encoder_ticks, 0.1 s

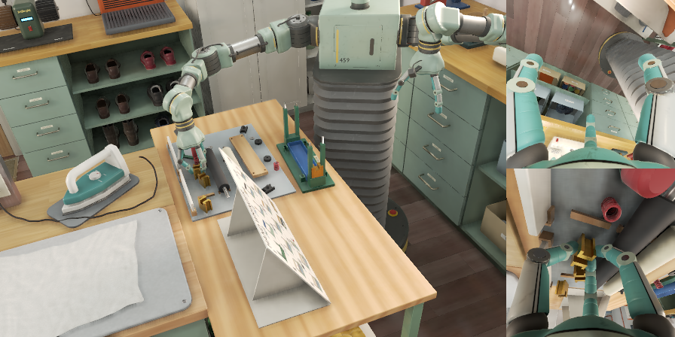R joints 77 62 -78 67 -113 95 44, 546 -488 939, 13 20 -97, -35 92 14, 20, tips 0 -29 147, 11 6 148, -11 6 148. L joints 109 47 -81 117 -115 130 -62, 400 210 1154, 0 0 -100, 0 -100 0, 142, tips 0 82 147, 71 -41 147, -71 -41 147. Torso joints 400. Base. Camera 1751 65 1875, -77 -23 -59, -23 97 -9
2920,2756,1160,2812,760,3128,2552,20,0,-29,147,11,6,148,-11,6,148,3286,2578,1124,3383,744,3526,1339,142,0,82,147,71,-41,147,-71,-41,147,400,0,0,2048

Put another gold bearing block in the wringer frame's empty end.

2936,2760,1157,2820,755,3146,2552,5,0,-19,144,8,-2,145,-7,-1,145,3286,2578,1124,3383,744,3526,1339,142,0,82,147,71,-41,147,-71,-41,147,400,0,0,2048
